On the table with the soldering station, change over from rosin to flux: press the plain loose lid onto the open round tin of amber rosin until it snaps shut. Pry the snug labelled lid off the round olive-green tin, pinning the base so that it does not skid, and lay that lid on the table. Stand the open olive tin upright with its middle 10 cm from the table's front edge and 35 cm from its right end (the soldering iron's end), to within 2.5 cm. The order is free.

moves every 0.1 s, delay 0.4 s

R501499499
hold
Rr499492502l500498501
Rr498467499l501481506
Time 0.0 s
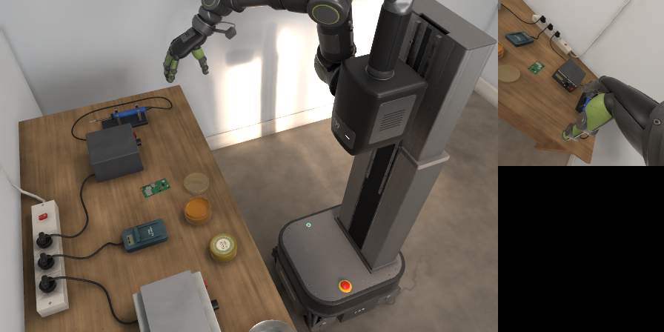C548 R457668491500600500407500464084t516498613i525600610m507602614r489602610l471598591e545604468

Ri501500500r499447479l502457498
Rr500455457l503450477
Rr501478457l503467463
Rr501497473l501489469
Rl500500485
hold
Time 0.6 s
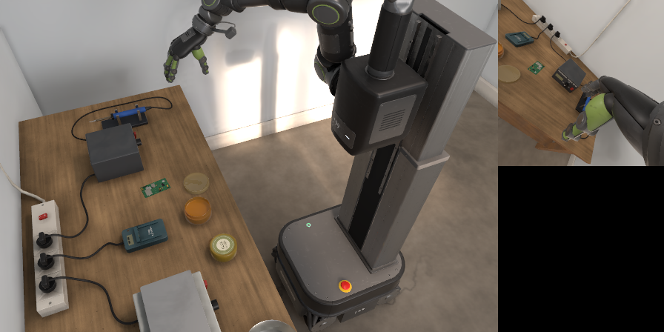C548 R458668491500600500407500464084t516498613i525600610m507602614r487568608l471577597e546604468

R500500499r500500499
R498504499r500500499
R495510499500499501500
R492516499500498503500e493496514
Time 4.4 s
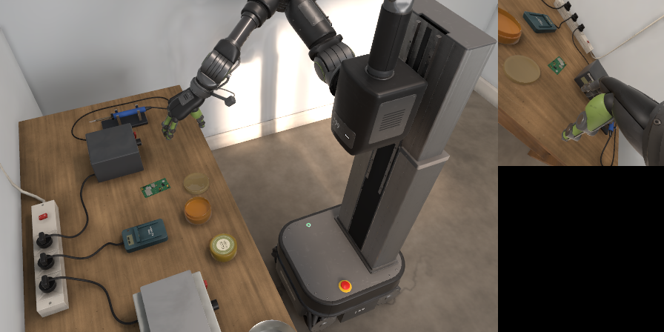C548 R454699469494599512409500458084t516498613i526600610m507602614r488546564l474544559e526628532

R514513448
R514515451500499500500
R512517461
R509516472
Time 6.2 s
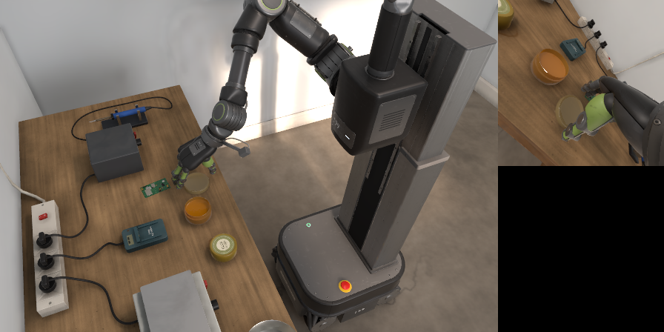C548 R463713435494599512410500456084t516498613i526600610m507602614r488546564l474544559e511623502

R501505500t500503500m500499500r501500500l500500501
Rt500494499i500501500m500502499r500500501
hold
Rt501493499
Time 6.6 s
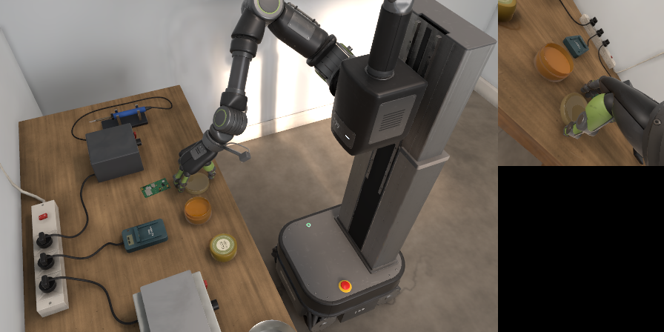C548 R463717435494599512410500456078t516504614i526598610m506599615r488546563l474544557e509625501

Rt501500500i500498501m500497500
Rt501504500i500496501m500494500
Rt501505500m500494500
Rt501505500m500494500
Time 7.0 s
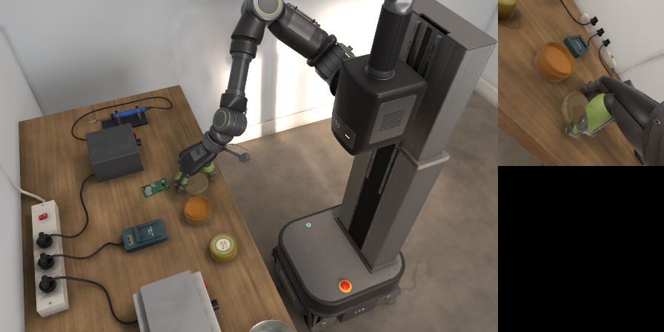C548 R463718435494599512410500456076t515506614i526598610m506598614r488546563l474544558e509625501

Rt501506500m500494500
Rt501506500m500494500
Rt501507500i500504499m500494500
Rt502512500i499500500m500496500
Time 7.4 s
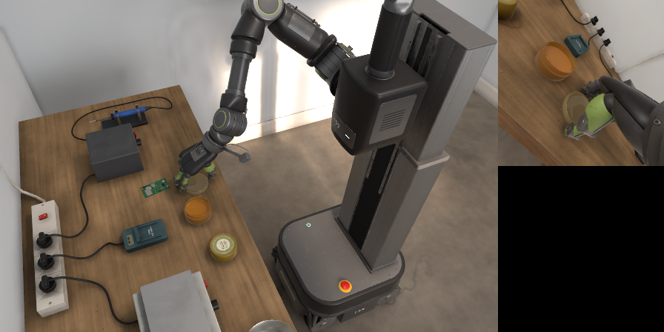C548 R463718435494599513410500456073t515504613i526594611m506594614r488546563l474544558e509625501

Rt503530498i499491502m500488500r500500498l501500498
Rt504546490i499482503m500480498
Rt505548488i499482502m500477497r500500498
Rt506549485i499481501m500473495r500500498l500500498
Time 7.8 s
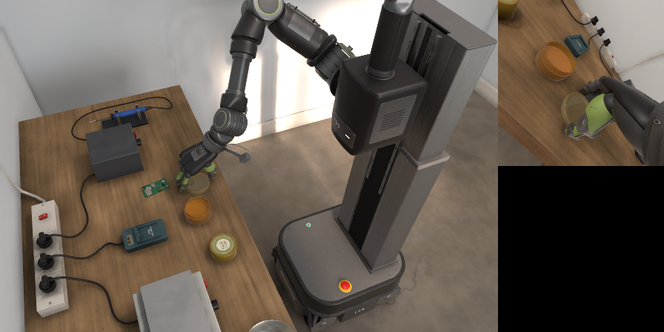C548 R463718435494599513410500456071t515505613i526595611m506589614r488546563l474544558e509625501

Ri499481501r500500498
Rr500500498l500500498
Rr500500498l500500498
hold
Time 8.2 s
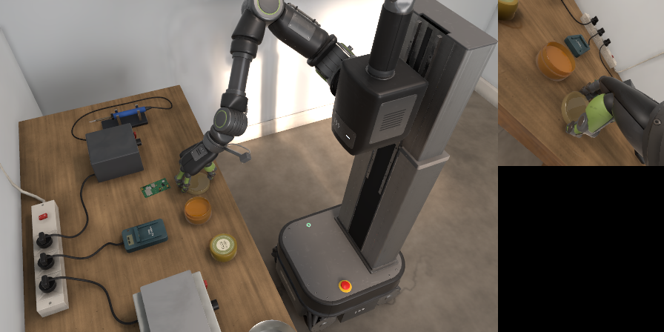C548 R463718435494599512410500456065t514509613i525591612m506589614r488546562l475544556e509625501

R499498500t507549484r500500498l500500498
R499490500
R500478499
R502464498500499501500i498481501r500501498l500501499e512488512
R505460489498498504500
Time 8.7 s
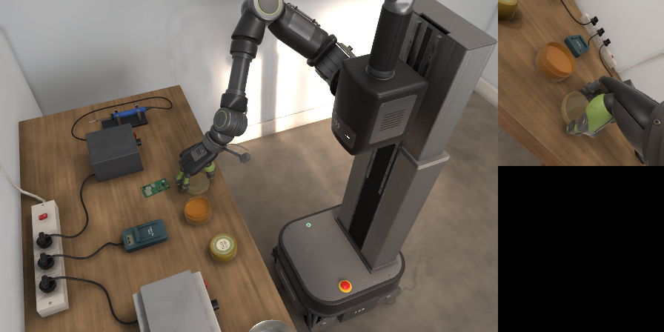C548 R463718435494599512410500456064t514509613i526590613m507589614r488546559l474544553e509625501

R509464476496496508500
R512477465494495511500
R513489458493495513500
R513498460492495513500
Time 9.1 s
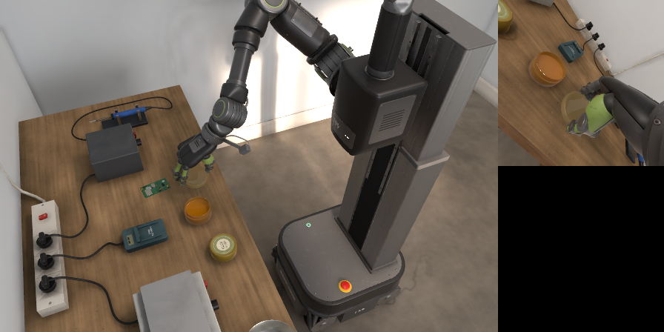C548 R463708435493599512411499455064t514510613i526590612m507589614r488547557l474545552e512622503

R511503467493495511500
R508505477495496508500t508548485r500501499
R506507485497498504500
R503506492498499502500
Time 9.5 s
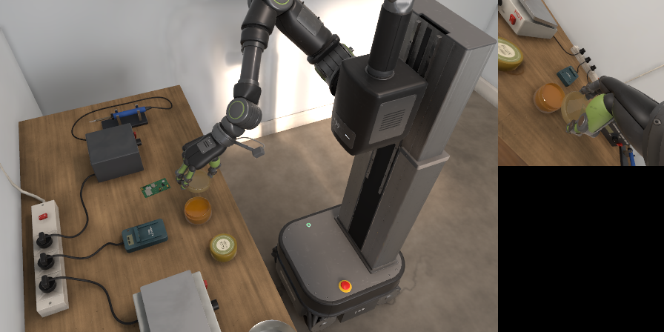C548 R467700420476597503415481450064t514510613i526590612m507589614r488547556l474545551e514618499

R502504496
hold
hold
hold
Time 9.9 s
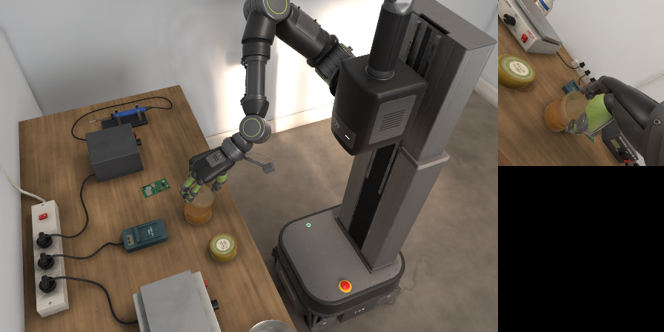C548 R469702411467594496420470448064t516510613i526591612m507589614r488548555l474545551e512620491

R500505502
R499510503
R499512502
R499509500
R500506499
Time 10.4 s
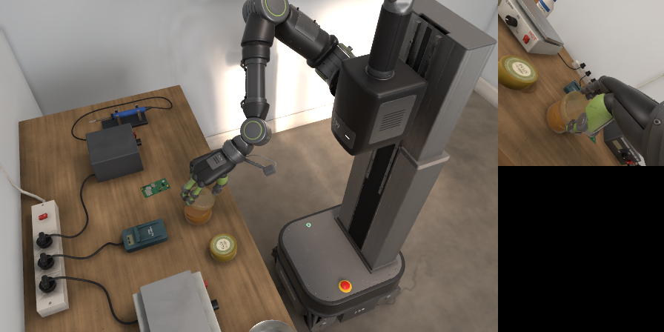C548 R469703411467594495420469448064t516510613i526591612m507589614r488548555l474545551e511621490

R500505499
R498502498
R496501497
R494501496502500498500
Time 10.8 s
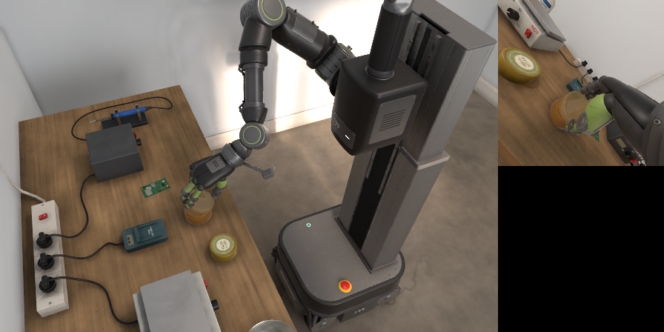C548 R469707412467594495420469448064t516510613i526591612m507589614r488548555l474545551e509623490

R494501495505500494500
R494503495507500490500e502498493
R495504496509500487500e501499491
R496506497509500486500t505548484
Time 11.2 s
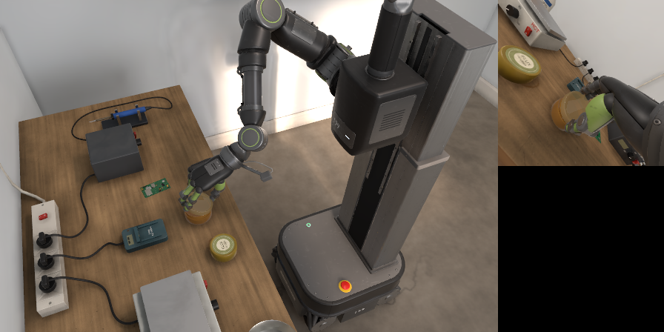C548 R467708411467594495420469448064t516510613i526591612m507589614r488548555l474545551e509624489

R497507496509500486500
R500507497506499491500
R501504499
hold
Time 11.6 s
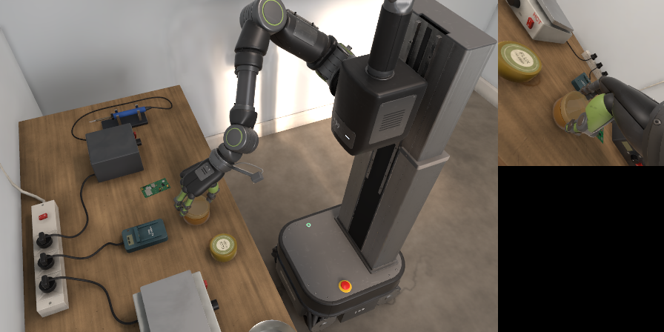C548 R465710410482598506417487446064t516510613i526591612m507589614r488548555l474545551e509624485

hold
R501506500
R501509501
R501512501
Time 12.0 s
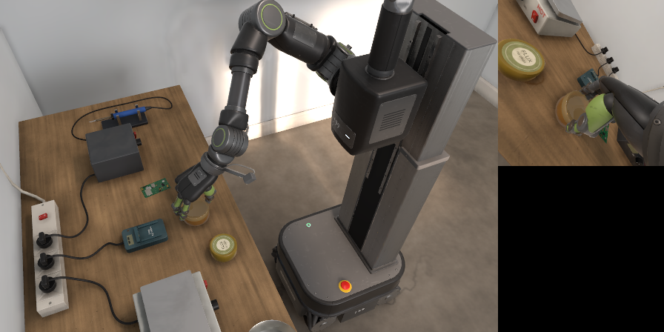C548 R464712409492599512417500445064t515510613i526591612m507589614r488548555l474545551e509625482

R501514501
R501516501
R501517501
R501517501
hold
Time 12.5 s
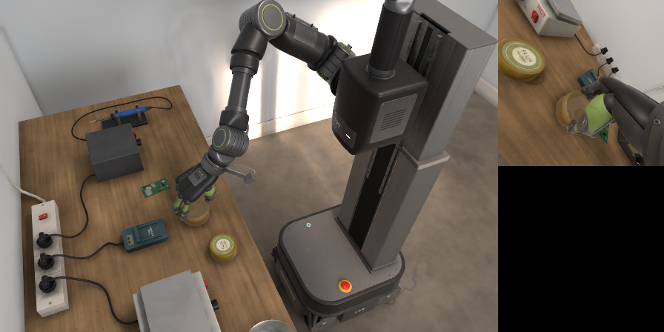C548 R464712409491599511417499445064t514510613i526591612m507589614r488548555l474545551e508625482

hold
R501510501501500498500t503526496i500490501m500487499
R501505501t500501500i500499500m500500501
R501503501t500499500i500501500m500501500
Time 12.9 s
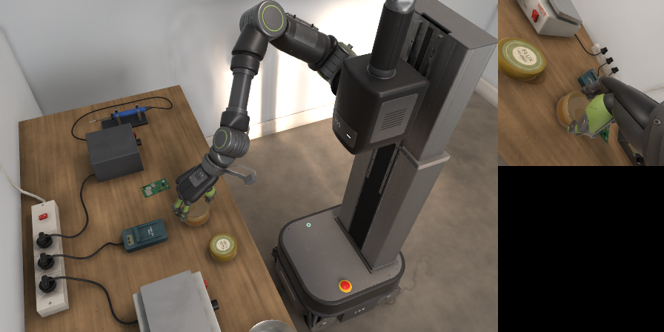C548 R464713409491599511416498445064t513510613i525590612m506589614r488548555l474545551e508626482

R501500501t500499500i500501500m500501500
R502497501t500499500i500501500m500501500
R502495501t500498500i500501500m500502500
R501490500t502491500i500507498m501508500r500499502l500499502
R502484498t503488500i500507498m501511500r500498503l500498503
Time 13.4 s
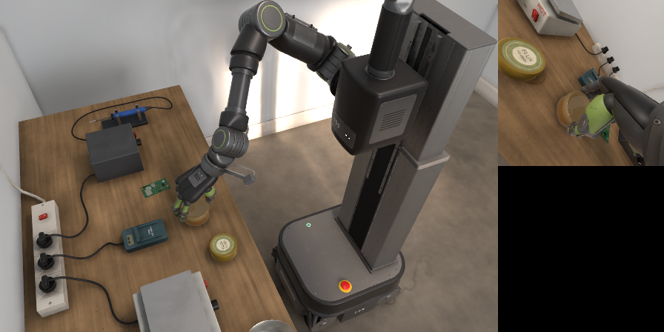C548 R464713409492599512416500445068t513507613i526592612m506591614r488548555l474545551e508626482

R506477492501497502500t503492500r500499505l500499504
R512473484503493503500t502498500m500504500l500500503
R520479473506489505500r500500502l500500502
R526487464507486506500t501502501r500500504l500500503
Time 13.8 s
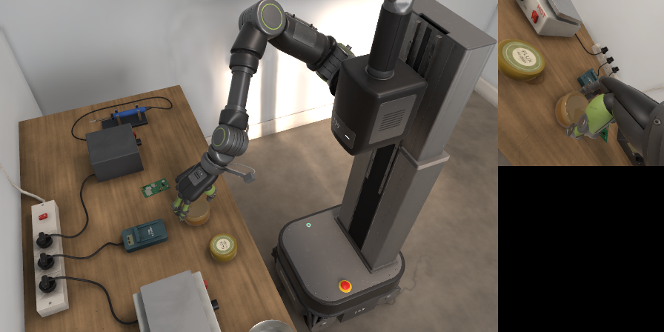C548 R465711409492599512416500445074t513504613i526595611m506594614r488548556l474545552e509625483

R529496460508484507500
R530501460508484506500
R528507463507485506500t500501500
R524513468506486505500
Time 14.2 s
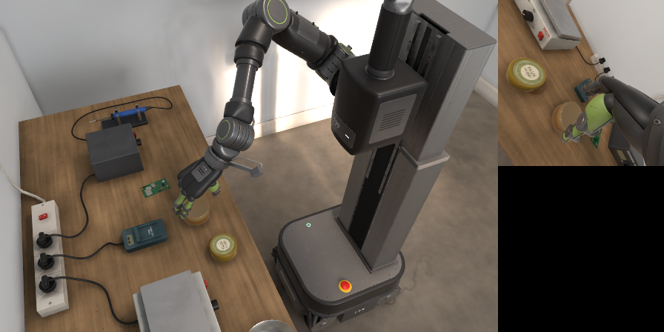C548 R469702403487598515421499438084t516497613i526600610m507602614r488547560l474544556e512621481

R516517479504490504500
R508517490
R502512497500499501500
R501505499
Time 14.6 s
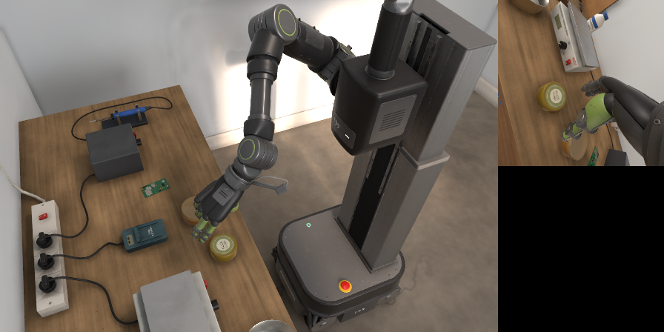C548 R480702387475594522437501423084t516498614i526600610m507602614r488546564l474544558e515623468

hold
hold
hold
hold
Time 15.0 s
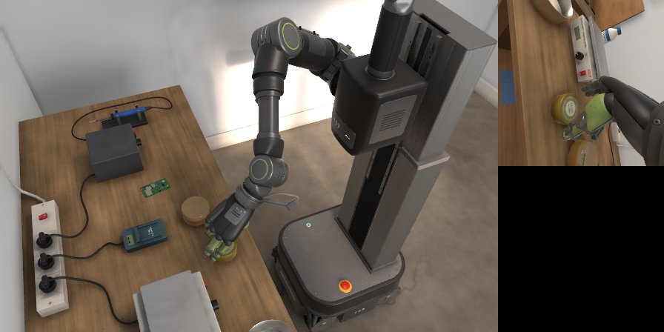C548 R484708382470593523444502417084t516498613i526600610m507602614r488546564l474544558e516626461

hold
R500499501
hold
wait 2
R501509500t500503500i500498501m500497500
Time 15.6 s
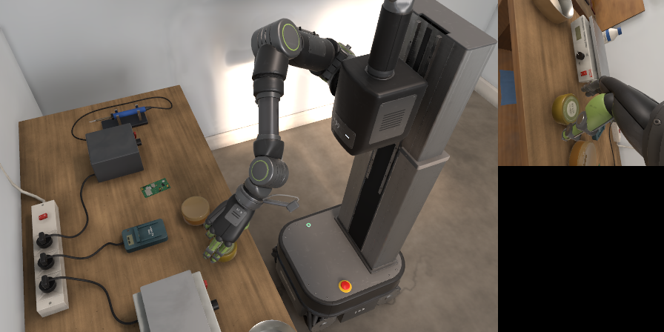C548 R484708381470593523444502417084t516498613i526600610m507602614r488546564l474544558e516626461

R501518500t500505500i500496501m500495500
R501520500499499500500
R501515500t500504500m500496500
R501511501500500500500m500497500
R501508501
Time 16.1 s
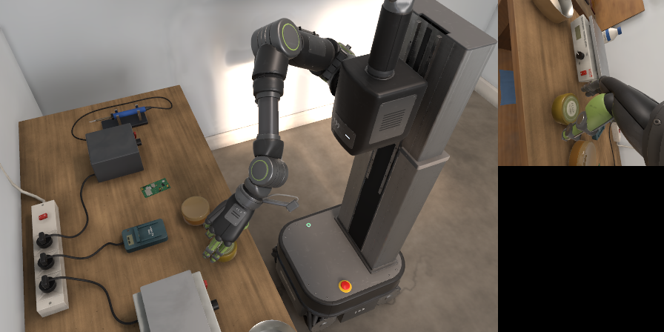C548 R484709382470593523444502417084t516499613i526600610m507602614r488546564l474544558e516627461

R501504500t500503500i500503499
Rt500515500i500497501m500494500r500500498l500500499
Rt499500500i500500501m501500500r500499500l500501500
Rt500499500m500498500r500500501l500501500
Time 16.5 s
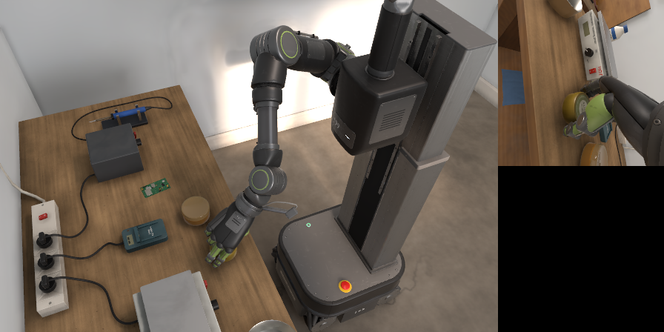C548 R484716382470593522444501417076t517504614i526596611m507596614r488546564l474544558e515629459

Rt500502500i500498501m500496500r500500501l500500501
Rt500502500i500495502m500496500
Rt500503500i500495501m500496500
Rt500502500i500495501m500495500
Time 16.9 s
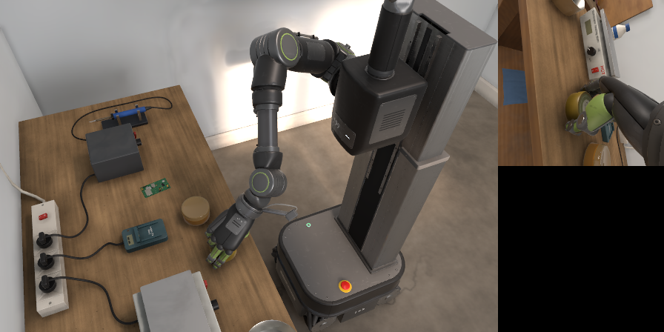C548 R484718382470593522444502417066t516512614i526596611m507592614r488546563l474544558e515630458

Rt500498500i500501500
Ri500502500m500495500
Rt500498500m500495500
Rt501516498i500491501m500494499r500500499l500500499
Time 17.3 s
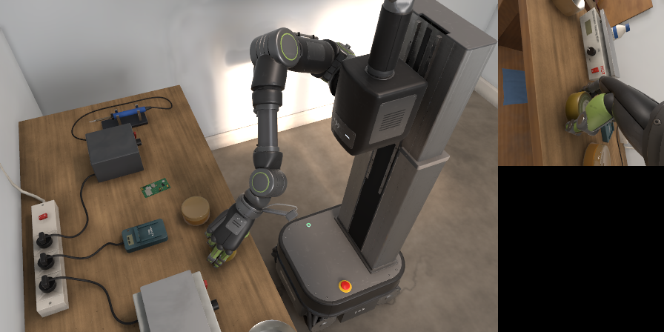C548 R484718382470593522444502417064t516511614i526592612m507590614r488546564l474544559e515630458

Rt502534493i499482501m500487497r500500497l500500498
Rt504547485i499475500m499480495l501500498
Rt504542487m499477495l501500498
Rt505543485i499476499m499474494r500500498l501500498
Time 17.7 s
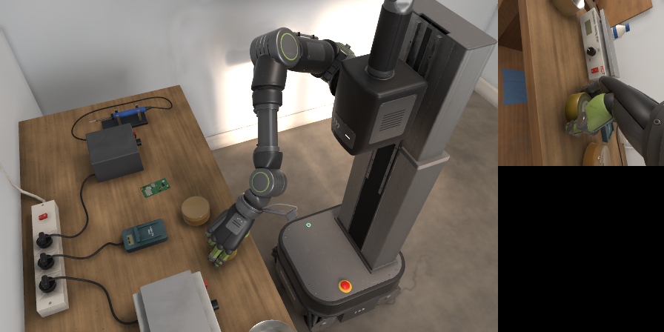C548 R484717382470593522444501417063t516508614i525591612m507585615r488546564l474544559e515630458

Rr500500498
Ri499477499r500500498l500500498
hold
R501496501r500500498l500500498
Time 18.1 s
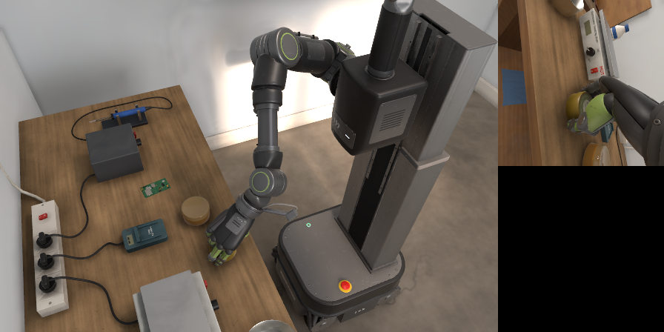C548 R484717382469593522444501417055t515515613i525586613m506585614r488546561l475544556e515630458

R501486501
R498474505500501500500
R494464514500503500500i498479499r500500498l500500498
R488466526500506500500
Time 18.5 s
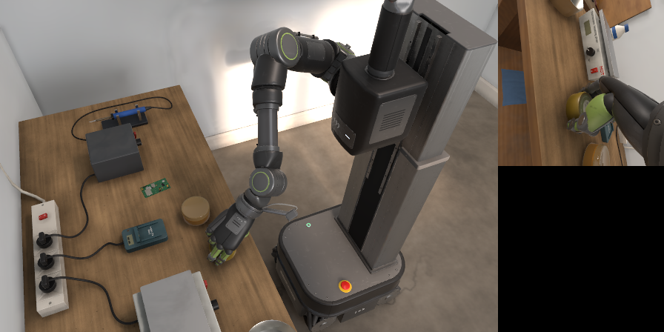C548 R484717382469593522444501417054t515514613i526585613m506585614r488546559l475544554e515630458

R482478538500509500500
R478491547500511500500e500485530
R477498550501511500500
R478500549501512500500
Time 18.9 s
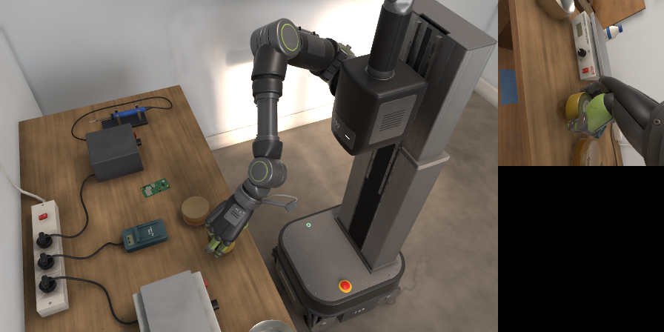C548 R483711383470593522443501418054t515514613i526584613m506584614r488546557l475544553e516625463

R477501550501512500500
R477502550500512500500
R477503549500511500500
R478504549501511500500
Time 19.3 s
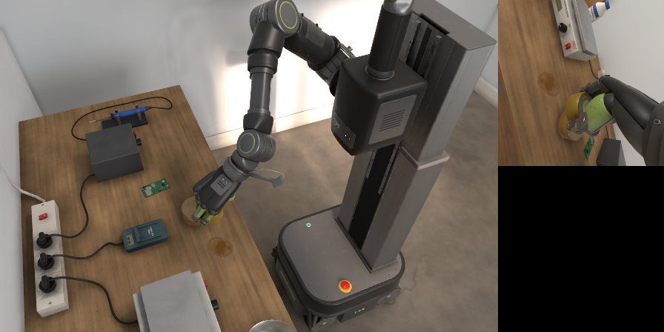C548 R475703401473593526432501426054t515514613i526584613m506584614r488546556l475544551e516619475

R478506548501511500500t507544484m500476494r500501499l500501500
R478508548501511500500
R478510548500510500500
R479512547500509500500
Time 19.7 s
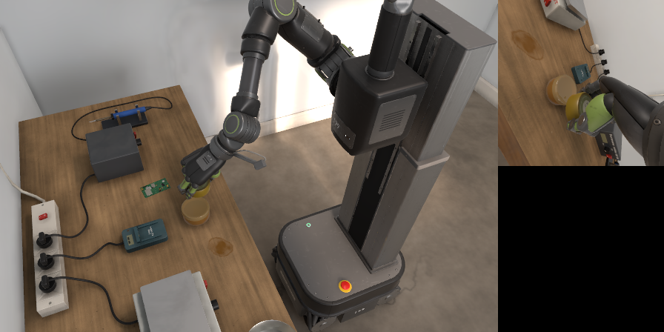C548 R465704422478593530421501439054t515514613i526584613m506584614r488546556l475544551e515617487

R480514544500509500500
R483514536501508501500
R489515526501506501500
R494514516
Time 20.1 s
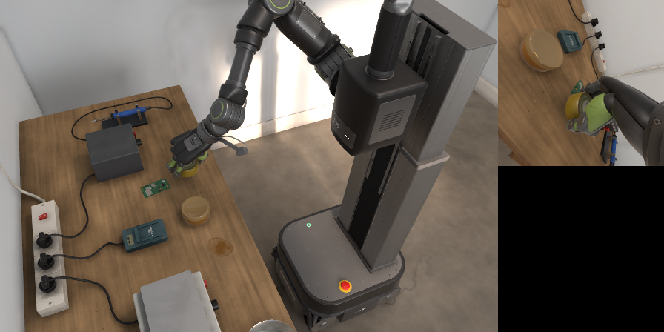C548 R456707442483593533413502451054t516514613i526584613m507584614r488547555l474545551e514618497

R497513507500501500500
R499508502
R501504500
hold
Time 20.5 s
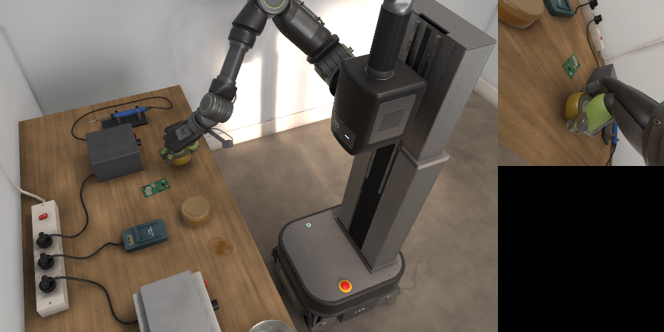C548 R449714458487593535408501461054t516514613i526584613m507584614r488547555l474545551e513621503

hold
R501506499
R501510500
R501510500496500498500
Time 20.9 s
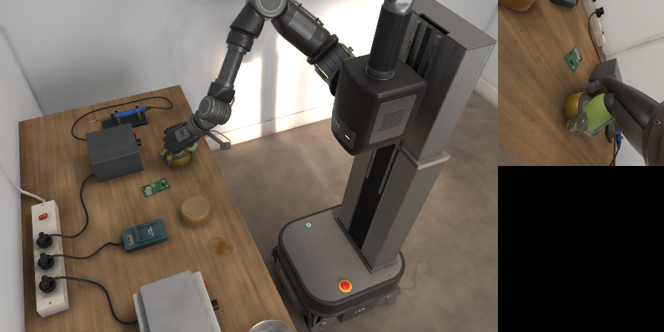C548 R448717460487593535408501462054t517514613i526584613m507584614r488547555l474545551e512622503

R500509501492500495500
R500509502490500494500
R500508502489500495500t505545485i500478499m499477495r500501500l500501500
R500508502489499495500
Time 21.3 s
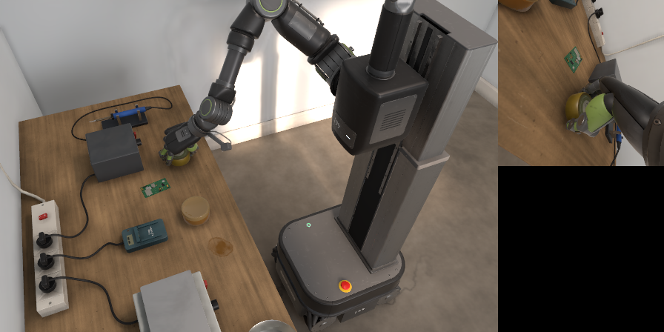C548 R449717460485593534408499462054t517513613i525584613m507584614r488547555l474545551e511623503

R500508503488499496500
R500508503489500496500
R500508503490500497500
R500508502493500498500
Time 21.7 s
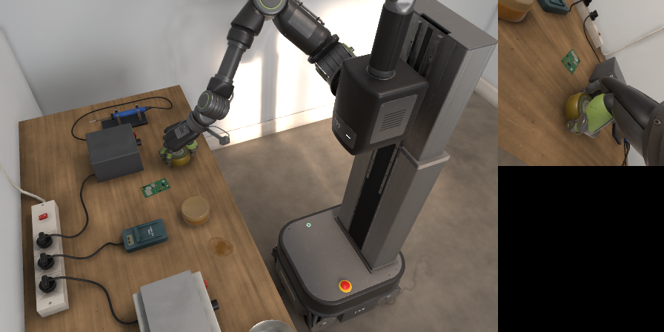C548 R448718460489597523408499462054t515513613i525584613m507583614r488547555l474545551e512624509

hold
hold
R500510503495500498500
R500511504490500497500e500515518
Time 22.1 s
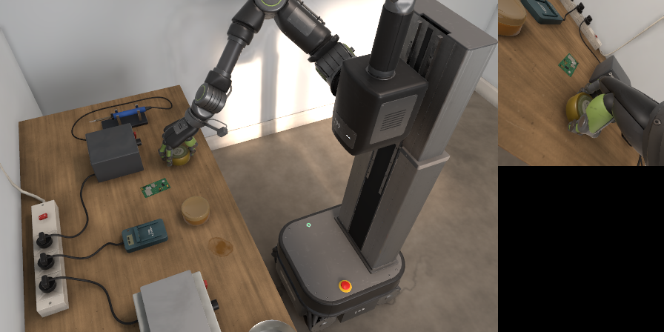C548 R448718459494600507408497462054t512513613i528582614m505583614r488548555l474546551e514626515

R499511504487500496500e501517521
R499511504488500496500
R499512503492500498500
hold
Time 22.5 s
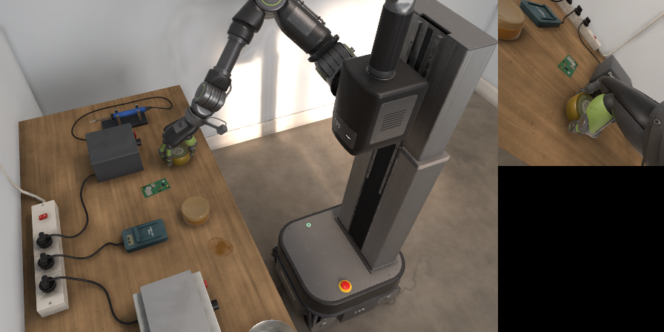C548 R449718459495600503408497462053t512513613i528582614m505584614r488548555l474546551e514627517

R500512502
hold
hold
R500512503494500498500
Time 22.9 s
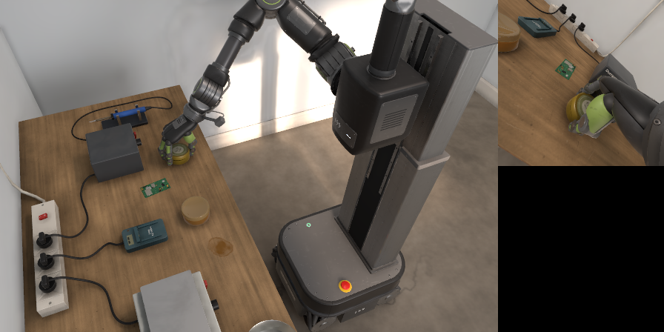C548 R448717460499599489408495462053t511513612i528581614m505583614r488548555l474546551e515629521

R499512503491500497500t506535492i497486500m501483497
R499509503492500498500t502512499i499495500m501494499
R500505502t501500500i499500500m500501500
R500503502498500499500t501499500i499500500m500501500
R500501502t500498500i499501500m500501500
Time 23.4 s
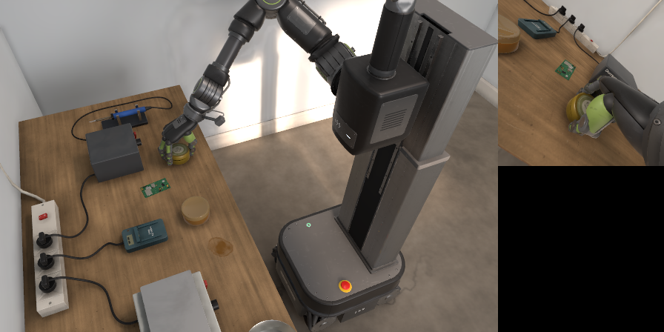C548 R448717460500599486408495462053t511513612i528581614m504584614r488548555l474546551e516629522

R500500501t500497500i500501500m500501500
R501498501t501493500i500504499m500505500r500500501l500500501
Rt503489500i498511498m502512500r500500503l500500502
R500497500500500501500t505490500i497511497m502510500r500499505l500499504
